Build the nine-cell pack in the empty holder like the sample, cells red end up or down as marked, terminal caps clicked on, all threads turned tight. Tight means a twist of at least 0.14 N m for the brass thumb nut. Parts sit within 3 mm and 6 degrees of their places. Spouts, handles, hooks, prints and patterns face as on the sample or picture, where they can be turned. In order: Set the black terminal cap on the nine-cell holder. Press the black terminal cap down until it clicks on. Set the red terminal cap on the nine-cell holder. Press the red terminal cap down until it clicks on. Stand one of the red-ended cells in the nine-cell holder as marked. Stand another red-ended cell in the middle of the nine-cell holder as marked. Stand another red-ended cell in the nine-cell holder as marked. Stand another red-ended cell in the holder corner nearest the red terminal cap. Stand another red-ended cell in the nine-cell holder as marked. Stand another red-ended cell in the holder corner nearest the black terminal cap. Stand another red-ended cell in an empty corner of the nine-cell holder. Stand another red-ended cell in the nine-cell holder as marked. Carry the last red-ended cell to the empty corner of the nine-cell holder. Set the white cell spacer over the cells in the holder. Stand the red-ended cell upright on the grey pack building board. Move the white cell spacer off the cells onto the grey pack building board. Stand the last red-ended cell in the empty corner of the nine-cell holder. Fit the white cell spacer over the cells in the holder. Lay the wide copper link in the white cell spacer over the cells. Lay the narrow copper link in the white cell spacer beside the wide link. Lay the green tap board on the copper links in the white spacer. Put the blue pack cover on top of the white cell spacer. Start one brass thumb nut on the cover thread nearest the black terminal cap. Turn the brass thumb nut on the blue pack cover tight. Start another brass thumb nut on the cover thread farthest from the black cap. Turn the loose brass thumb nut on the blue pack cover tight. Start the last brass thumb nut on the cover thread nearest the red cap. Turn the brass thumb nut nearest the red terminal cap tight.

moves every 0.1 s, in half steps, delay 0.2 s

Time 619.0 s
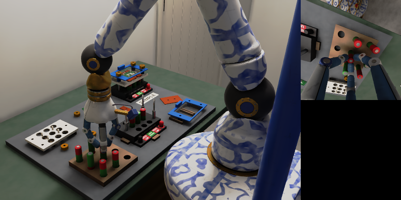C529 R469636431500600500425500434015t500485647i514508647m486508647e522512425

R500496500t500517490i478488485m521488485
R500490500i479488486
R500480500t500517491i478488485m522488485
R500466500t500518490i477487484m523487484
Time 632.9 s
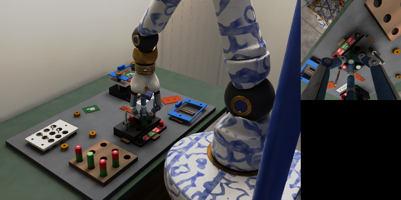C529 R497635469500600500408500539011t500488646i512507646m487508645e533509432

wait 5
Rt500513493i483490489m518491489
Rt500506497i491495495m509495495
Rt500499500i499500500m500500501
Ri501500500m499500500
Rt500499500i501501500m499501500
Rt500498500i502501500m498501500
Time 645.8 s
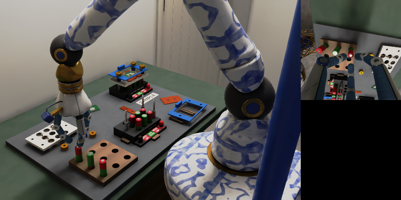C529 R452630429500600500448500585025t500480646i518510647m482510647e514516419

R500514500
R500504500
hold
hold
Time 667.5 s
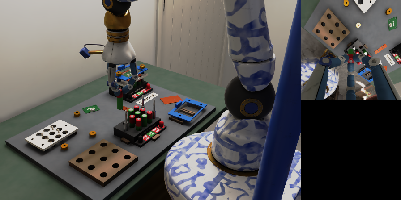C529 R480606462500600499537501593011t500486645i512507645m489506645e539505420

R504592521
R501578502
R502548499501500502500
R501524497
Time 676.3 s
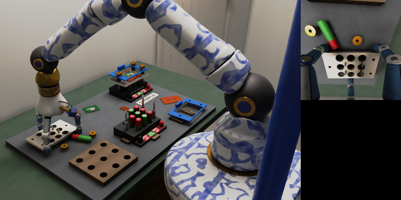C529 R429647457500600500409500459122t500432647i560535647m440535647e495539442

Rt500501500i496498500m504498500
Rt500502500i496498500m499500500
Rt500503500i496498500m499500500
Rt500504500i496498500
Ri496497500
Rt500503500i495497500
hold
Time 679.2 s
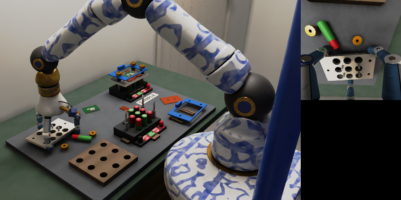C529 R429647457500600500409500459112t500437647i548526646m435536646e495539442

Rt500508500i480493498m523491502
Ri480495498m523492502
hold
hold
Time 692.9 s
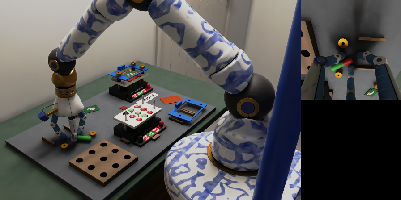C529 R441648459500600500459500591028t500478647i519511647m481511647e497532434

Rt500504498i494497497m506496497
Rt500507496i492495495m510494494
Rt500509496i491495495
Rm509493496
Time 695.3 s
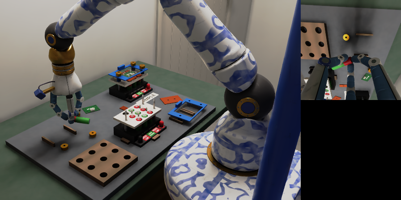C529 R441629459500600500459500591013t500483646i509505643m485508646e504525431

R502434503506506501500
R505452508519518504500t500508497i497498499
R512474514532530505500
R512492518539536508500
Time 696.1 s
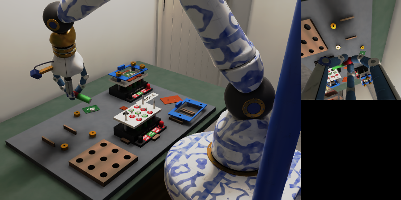C529 R444612465497595532489468594012t500483646i508505643m485508646e513516419

R512504518539532523500
R513504520538530525500
R513504520539528527500t500509496i499498499e479524423
R512504518540528529500
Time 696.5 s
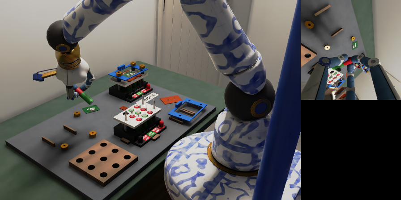C529 R447612470494579561522441578012t500483646i508505643m485508646e512517405

R512502518539526530500
R513504520538522533500
R514504522539520534500e462590386
R513504520539518534500e461622375
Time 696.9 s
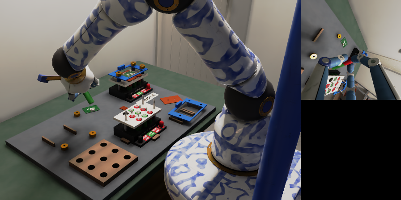C529 R449612475492557582549431553013t500483646i509504643m485508646e506526386

R511504521538516537500e466652374
R513504523538514540500e473682386
R513508520537510538500e485706407
R509520518534506533500e495706441
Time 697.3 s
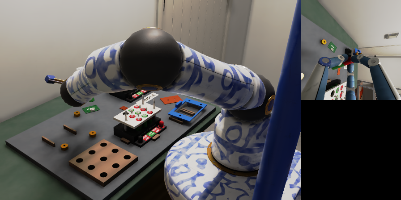C529 R452612480491530595573438527013t500483646i509504643m485508646e499557360

R508538516527504527500
R507556510515502516500e511644491
R502568503506500506500e511604502
R501568502e510576505
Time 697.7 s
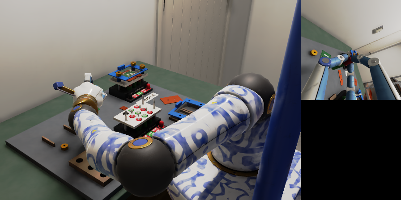C529 R453618483490510599585449514013t500483646i509504643m485508646e499588352

R501562502e510562508
R503548501e510546505
R502532499e509532503
R500516500e505520504
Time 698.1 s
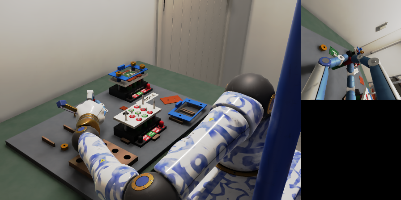C529 R453632483490508599586450513013t500483646i509504643m485508646e502608353

hold
R500500500
hold
hold
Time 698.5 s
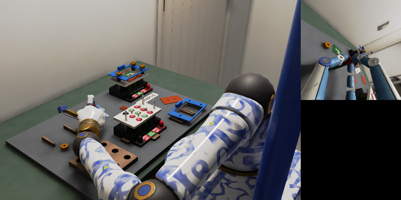C529 R453635483490509599586450513013t500483646i509504643m485508646e503613354

R500504500
R501508502
R501510502
R500512500
R500512500e505518504
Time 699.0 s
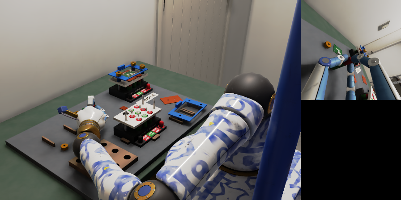C529 R453636483490509599586450513013t500483646i509504643m485508646e503613354

R500498500e498498501
hold
hold
hold
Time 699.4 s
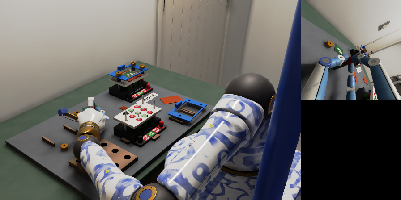C529 R453637483490509599586450513013t500484646i509505643m486509646e504615354

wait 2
Rt499506497i499499499m506493496
Rt500502499m502498499
Rt500499500i501500500m499500500
Rt500499500i501501500m499501500
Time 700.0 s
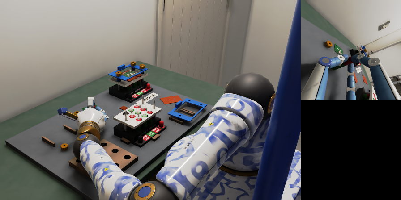C529 R453637483490509599586450513013t500483646i509505643m485508646e503614354

Rt500498500i502501500m498501500
Rt500498500i503502501m498501500
Rt500494500i507504501m495502500
Rt500493500i509506502m494503500
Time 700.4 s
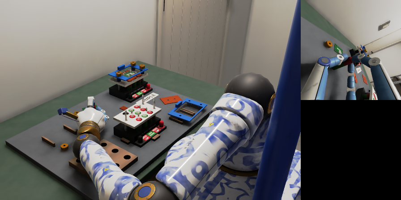C529 R453637483490509599586450513017t500481646i511506643m483510646e503614354

Ri509506502
Ri507504502
hold
Re504508499
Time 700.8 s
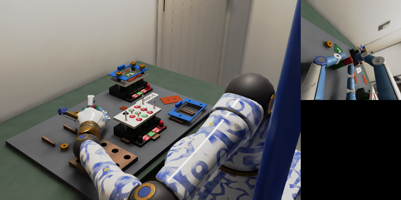C529 R453637483490509599586450513032t500475646i519511645m478512646e503614354

R502498499
R500496500i501501500
R500494500
R500486500
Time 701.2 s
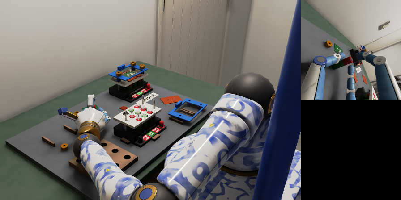C529 R454637483490509599586450513035t500474646i522512646m478513646e504615354

R500474500497500499500
R500468500487500499500
R501468502475500498500e467388500
R499474503462502496500e462348511
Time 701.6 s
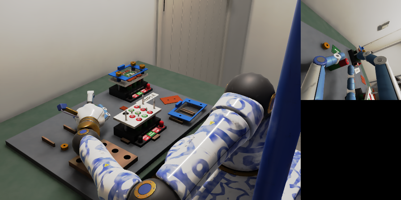C529 R453633483490511599585450514036t500474646i523513646m478513646e503612353

R499482503453502495500
R501488504449500495500
R501488504449500495500
R499488503450500497500
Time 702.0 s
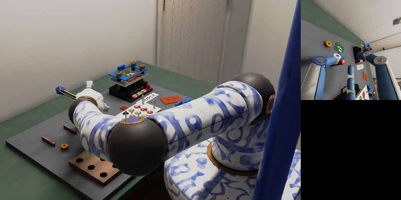C529 R453629484492540591584454528036t500474646i523513646m477513646e495581357

R498490504450500497500
R498490504449500495500
R498490504449500495500
R499490506449500495500e538414638
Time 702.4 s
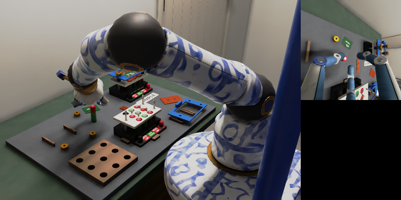C529 R454627484494574567582466545036t500474646i523513646m477513646e496537385

R499490506447500496500
R500490507448500498500
R499492506450500497500
R498496504452500496500
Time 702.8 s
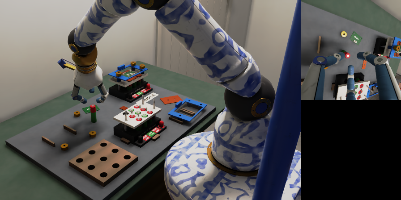C529 R454626484497592540582480554036t500474646i523513646m477513646e501525406

R498498504456500495500
R499500503465500497500
R501502502476500499500
R501502502487500499500
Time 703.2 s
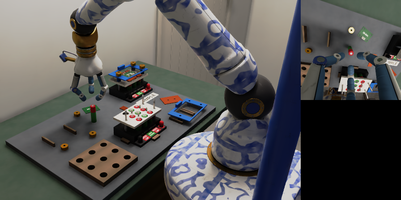C529 R453625485500600508581495558036t500474646i523513646m477513646e503524425

R500502500
hold
hold
Rt500497500i503501500m497502500
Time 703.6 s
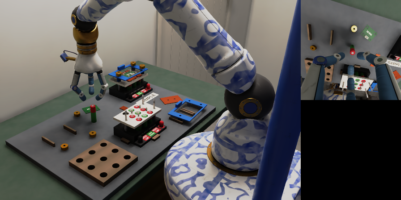C529 R453625485500600500581500559036t500474646i523513646m477513646e502526430

Rt500491500i507504500m493504500
Rt500486500i512507500m488507500
Rt500483500i515509500m485509500
Rt500482500i516510500m484510500
Rt500482500i517510500m483510500
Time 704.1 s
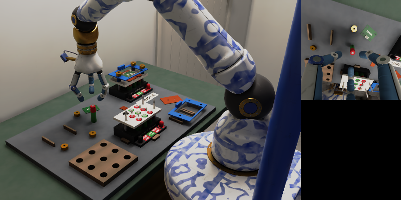C529 R453625485500600500581500559055t500464647i530517646m470517646e502526430

Rt500482500i517510500m483510500
Rt500482500i517510500m483510500
Rt500482500i517509500m483509500
Rt500481500i516509500m483509500
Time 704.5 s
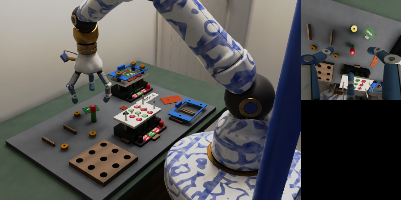C529 R453625485500600500581500559099t500442647i550529647m450529647e502526430

R506500498500502500500t500496501i499499500m501499500
R527500494500506500500t500503500i498499500m502499500
R553498487500510500500t500500499i501501500m500501500
R585498480500516500500t500497499
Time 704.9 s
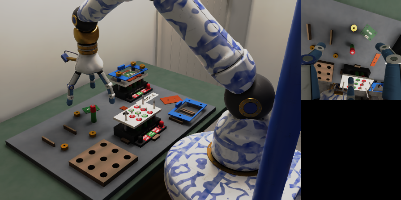C529 R455625484500600500582500558130t500425648i562536647m437536647e502526430

R603498475500522500500m495503499
R611498473499524498500
R602500477499520498500
R568506484499512498500
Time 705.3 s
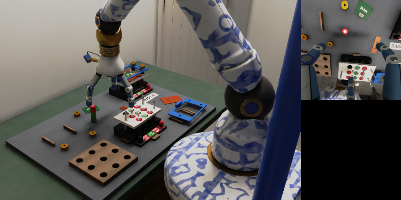C529 R474625480499600500589500546135t500424647i566538647m435538647e512517426

R535510491499508498500
R518508498
R511504498
R506502498
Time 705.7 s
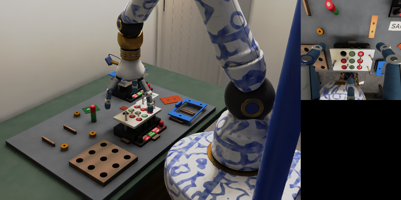C529 R487627477499600500593500538136t500424647i566538647m434538646e522512424

hold
hold
R503512501500502500500
R504524499
R504530499
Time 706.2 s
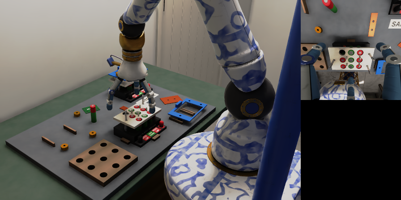C529 R488627477500600500593500538136t500424647i566538647m434538646e521512425

R503530501
R500526500
R500518500
R502510499
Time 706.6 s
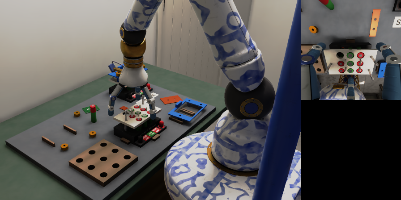C529 R489633477500600500593500537136t500424647i566538647m434538646e518514426

hold
hold
hold
Rt500506500i496498500m505497500
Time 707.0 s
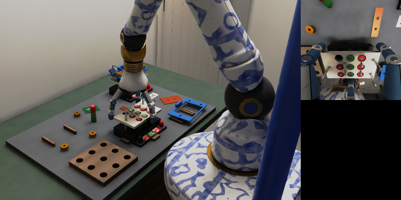C529 R489636477500600500593500537136t500424647i566538647m434538646e517515427

hold
Ri496498500m505497500
Rt500502500i497498500m505497500
Ri497498500m505497500
Rt500501500i497498500m505497500
Rt500502500i497498500m505497500
Rt500503500i496498500m500500501
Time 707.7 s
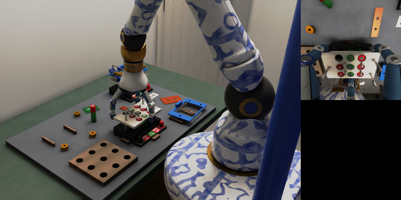C529 R489636477500600500593500537121t500431647i560535647m442533646e517515427

Rt500499500i496498500
Ri496498500
Rt500501500i499500500
Rt500507501i493496501m508496501
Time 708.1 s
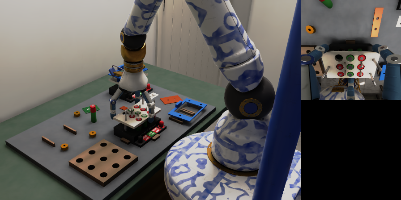C529 R489636477500600500593500537119t500431647i558533647m441534647e517515427

Rt500513501i486492501m516491501
Rt500515501i480489501m521488501
hold
Rt500513500i482493500m522488500
Rm523487500
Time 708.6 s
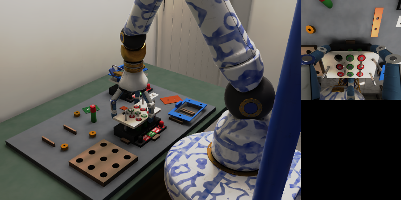C529 R489636477500600500593500537110t500437647i554529647m443533647e517515427

Ri482495500m522487500
Rm521488500
R500498500i482496500
R500494500
R500492500
R500490500
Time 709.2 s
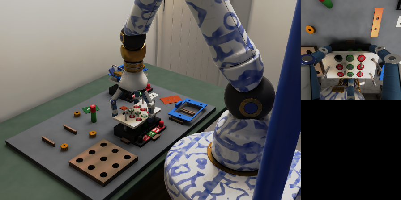C529 R489636477500600500593500537109t500438647i553528647m443533647e517515427

R500488500i482497499m521487500
R502488499
R502488499
R500488500t500511500i484492500m522488500
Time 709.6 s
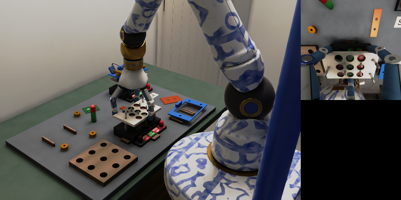C529 R488634477500600500593500537109t500439647i552529647m442533647e518514426

R500486500
R500488500
R500488500
R500488500
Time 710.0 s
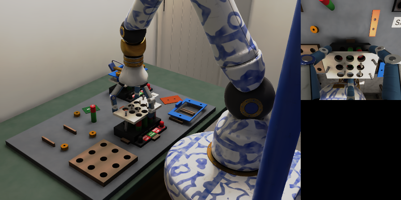C529 R489631477500600500593500537108t500439647i552528647m442533647e520513425

R500488500
R500488500
R500486500
R500488500i483495500m520487500
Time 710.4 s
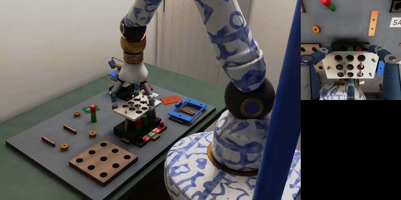C529 R489629477500600500593500537108t500439647i552527647m443533647e521512425

R500488500
R500488500
R500488500
R500488500
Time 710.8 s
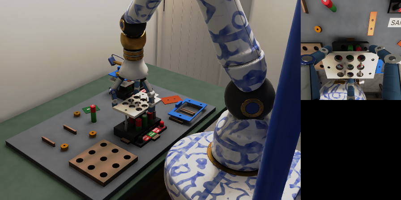C529 R489626477500600500593500537108t500439647i552527647m443533646e523511424

R500488500
R500492500
hold
hold
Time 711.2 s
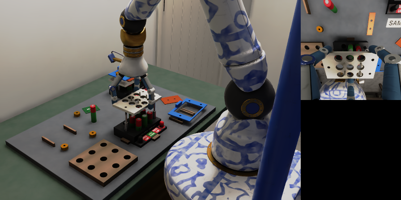C529 R489623477500600500593500537108t500439647i552528647m442533646e525510423

R493478500i483496500m521486501
R479462497
R442476492
R406502487i485493500m522488501
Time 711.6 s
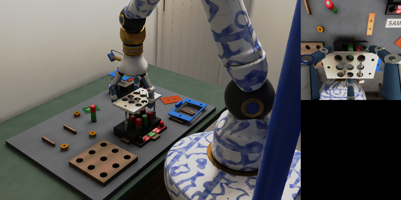C529 R488621477500600500593500537108t500439647i552528647m442533646e526510423

R385522484
R382532484
R381538482
R381540482
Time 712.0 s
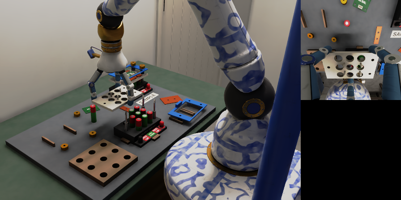C529 R470620474500600500593500537108t500439647i552527647m442533647e516515422

R381538482
R385542484
R401556488i483495500
R421570489
